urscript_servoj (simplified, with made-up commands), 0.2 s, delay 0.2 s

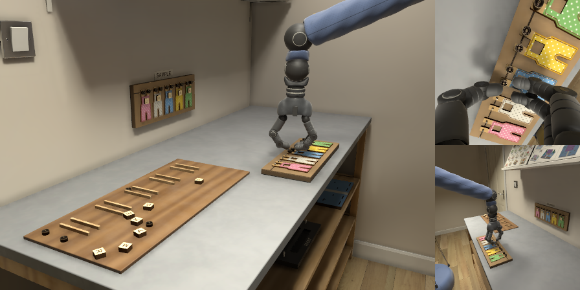R joints 94 63 -118 87 -65 2 -89, 729 -616 37, 0 0 -100, -92 -39 0, 15, tips 0 -20 159, 15 18 160, -15 17 160. Torso joints 773. Base. Camera 283 590 418, 50 -82 -28, -85 -52 1
servoj([1.6341, 1.1022, -2.0657, 1.5209, -1.1373, 0.0417, -1.5454])
rq_move(230)
set_thumb([0.000, -0.020, 0.159])
set_index([0.015, 0.018, 0.160])
set_middle([-0.015, 0.017, 0.160])
set_torso([0.773])
set_base([0.000, 0.000, 0.0000])

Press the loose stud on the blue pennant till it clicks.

servoj([1.6257, 1.1145, -2.0667, 1.5212, -1.1300, 0.0380, -1.5567])
set_thumb([0.000, -0.019, 0.159])
set_base([0.000, 0.000, -0.0001])
